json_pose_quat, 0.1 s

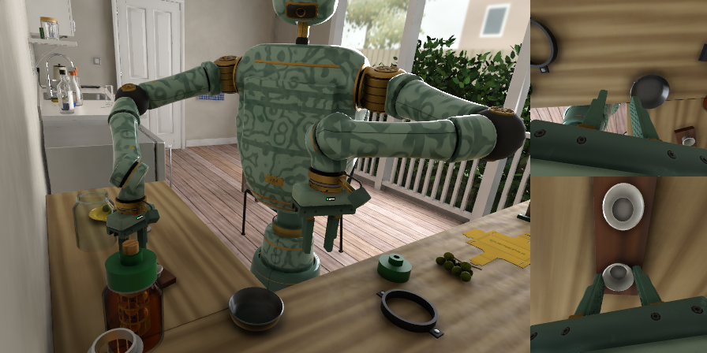R 484 -201 834, 0 -1 -100, 100 10 0, 43. L 412 241 982, 0 0 -100, 72 -70 0, 35. Base. Camera 962 420 1304, -83 -46 -32, -50 86 7
{"right": {"position": [0.484, -0.201, 0.834], "rotation": [0.001, 0.672, 0.740, -0.003], "gripper": 0.043}, "left": {"position": [0.412, 0.241, 0.982], "rotation": [0.001, 0.921, 0.389, 0.000], "gripper": 0.035}, "base": [0.000, 0.000, 0.000]}

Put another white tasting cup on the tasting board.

{"right": {"position": [0.484, -0.201, 0.833], "gripper": 0.055}}
